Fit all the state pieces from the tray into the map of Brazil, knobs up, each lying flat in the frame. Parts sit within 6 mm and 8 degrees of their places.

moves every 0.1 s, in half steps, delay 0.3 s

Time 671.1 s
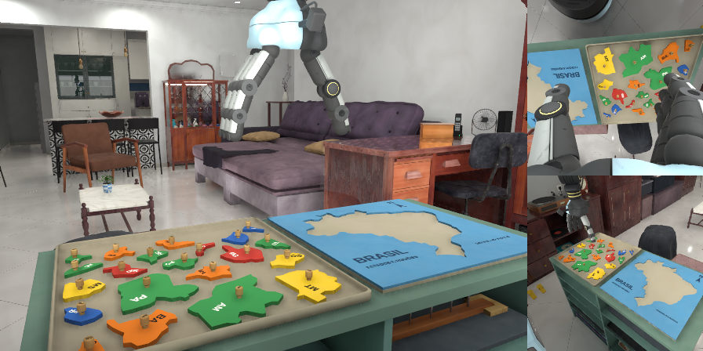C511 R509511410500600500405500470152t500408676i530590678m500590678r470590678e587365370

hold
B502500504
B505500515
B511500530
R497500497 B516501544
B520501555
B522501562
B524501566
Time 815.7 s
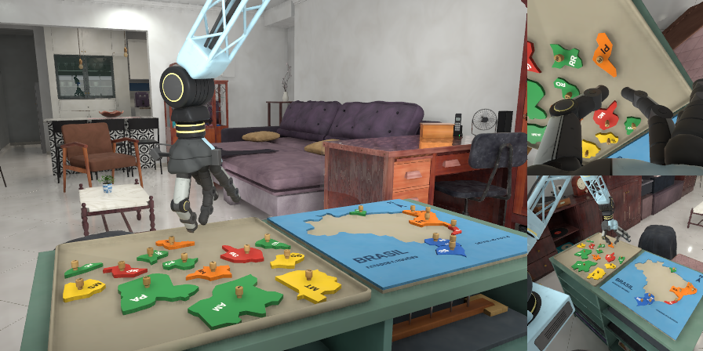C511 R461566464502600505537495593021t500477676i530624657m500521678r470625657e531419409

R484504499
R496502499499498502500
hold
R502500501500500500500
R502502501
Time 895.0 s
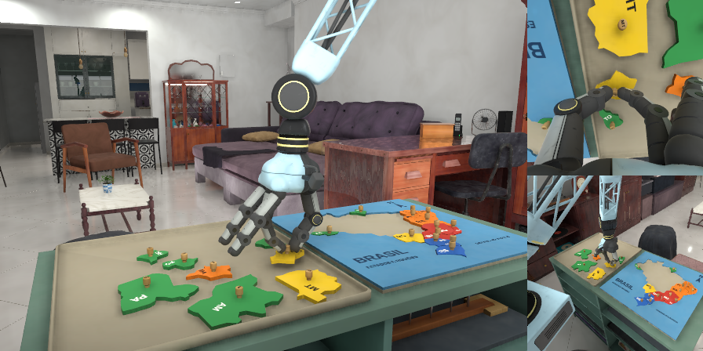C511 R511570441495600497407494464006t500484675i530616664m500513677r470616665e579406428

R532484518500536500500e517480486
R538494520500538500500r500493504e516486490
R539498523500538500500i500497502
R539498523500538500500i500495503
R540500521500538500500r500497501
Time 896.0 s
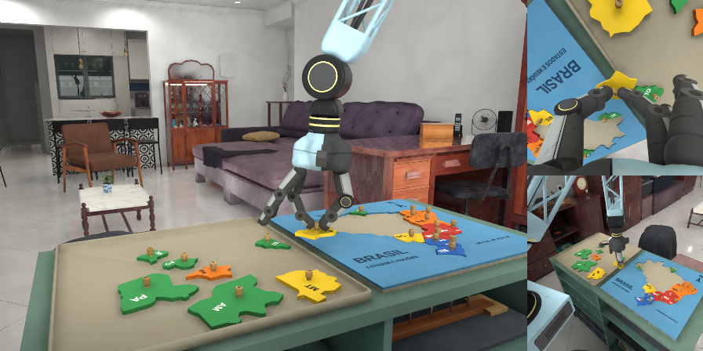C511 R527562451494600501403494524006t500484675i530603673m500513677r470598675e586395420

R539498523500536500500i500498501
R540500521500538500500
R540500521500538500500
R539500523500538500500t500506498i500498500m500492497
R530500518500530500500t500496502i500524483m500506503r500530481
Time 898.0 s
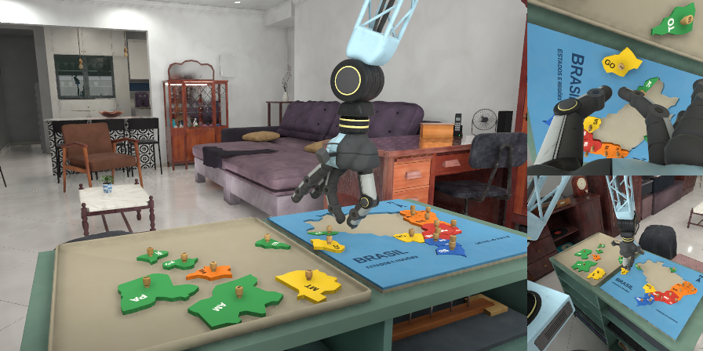C511 R542564460496600504440494580012t500481676i530624657m500517678r470625657e585393417

R487500496500510500500
hold
hold
hold
R500510500
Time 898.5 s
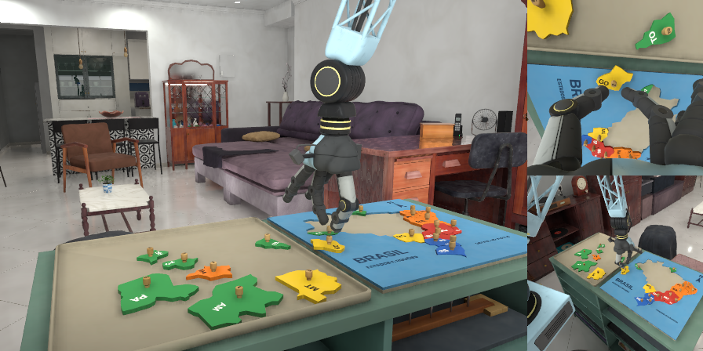C511 R534564457497600506455494589021t500477676i530624657m500521678r470625657e574392413

R500522500
R499528497
R501526498
R500524500
R500520500
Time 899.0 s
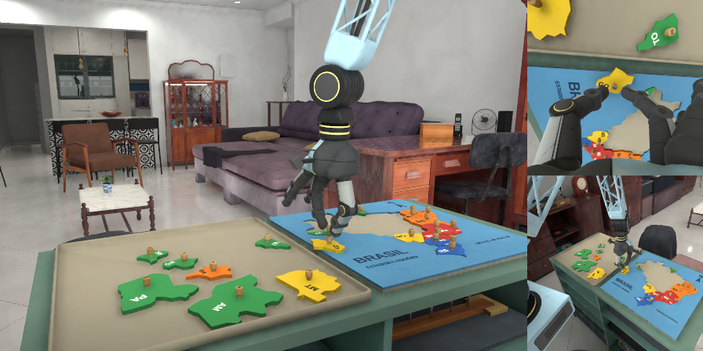C511 R534567457497600506455494589021t500477676i530624657m500521678r470625657e573394414

R500512500
hold
hold
Rt500502500m500499500
Rt500505500m500495500
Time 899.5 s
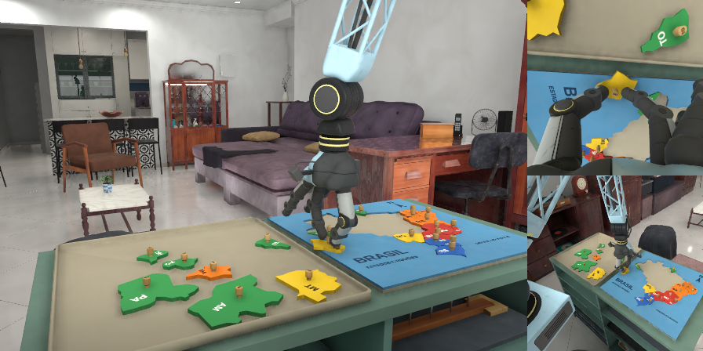C511 R534572456497600506455494589021t500477676i530624657m500521678r470625657e569397417

hold
Rt500505500m500495500
Rt500505500m500495500
Rt500502499i500500501m500497499r500499501
Rt500506498i500497503m500491497r500497503
Rt500509496i500493506m500485493r500493506
R500498500t500511496i500493506m500484493r500491507
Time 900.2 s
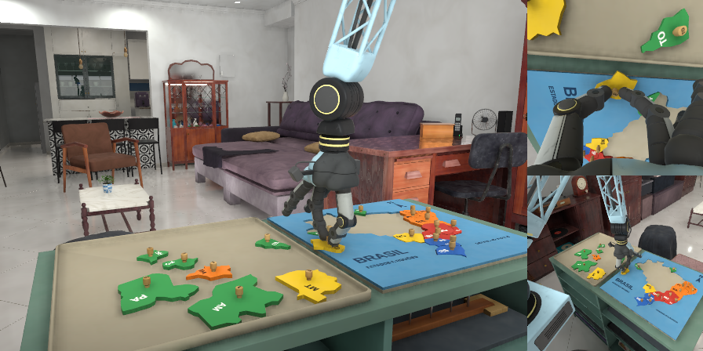C511 R534572456497600506455494589010t500483676i530624657m500516678r470625657e569397416

R500490500t500511496i500492506m500484493r500492507
R500480500i500492506r500492506
R500470500i500492506r500492505
R502464501500502500500i500492505r500492505
R511468505500510500500i500492505r500492505
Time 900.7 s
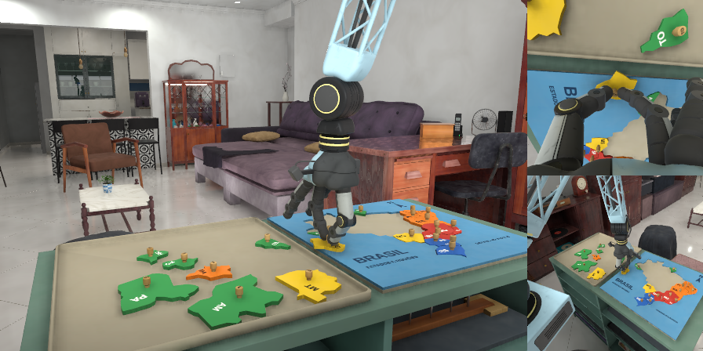C511 R534571456497600506455494589006t500484675i530618663m500514677r470616664e570397416

R521476513500518500500i500492505r500492505
R540488521500526500500i500492505r500492504
R554496527500532500500i500492504
R559498531500534500500
R561500534500534500500r500496502
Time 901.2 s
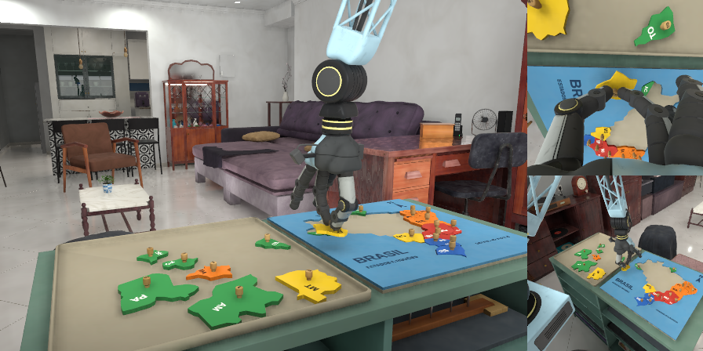C511 R536563458498600506461493592006t500484675i530605671m500514677r470604672e574392412

R561500534500536500500i500496501r500496502
R561500532500536500500
R559500531500534500500e527502513
R559500531500534500500
R561500532500536500500
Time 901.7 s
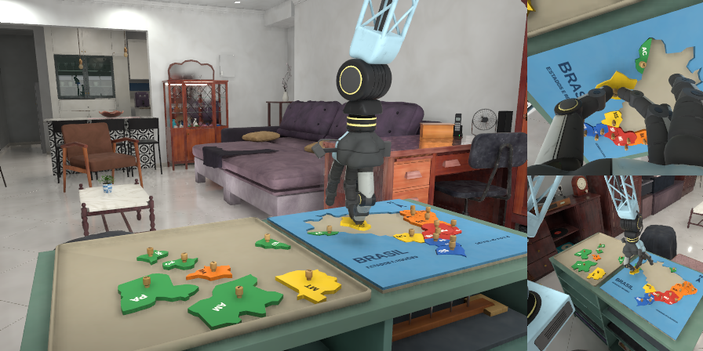C511 R553562467500600506495494600006t500484675i530595676m500514677r470596676e581391414

R561500532500536500500
R559500533500534500500
R561500534500534500500
R559500531500534500500
R558502531501534498500
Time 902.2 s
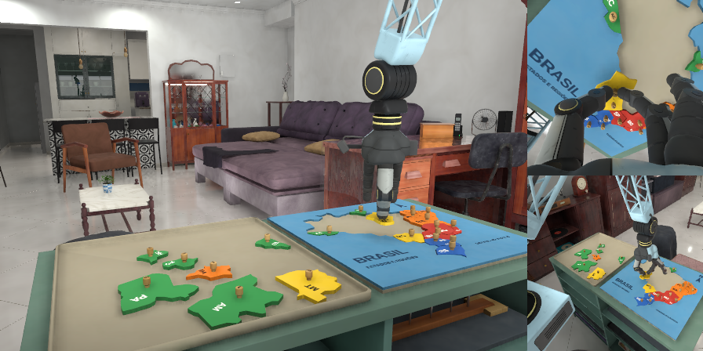C511 R568562474501600506525494597006t500484675i530594676m500514677r470595676e586392417

R554508529501534498500
R547512525500532500500
R534512517500526500500
R522510509500520500500
R509506505
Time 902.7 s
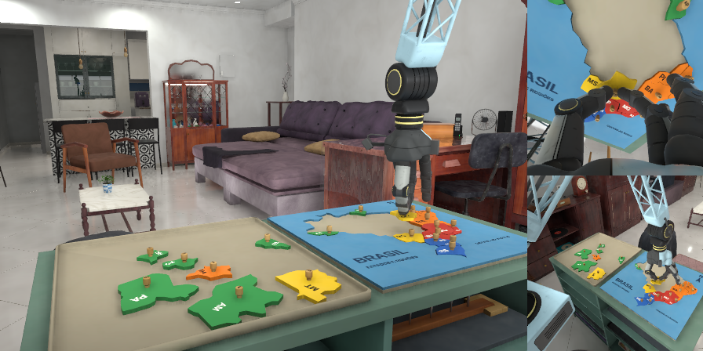C511 R583563483503600505554494584006t500484675i530594676m500514677r470595676e590395421

hold
R500500500500500500500
hold
R498502499500502500500
R500516500502504501500
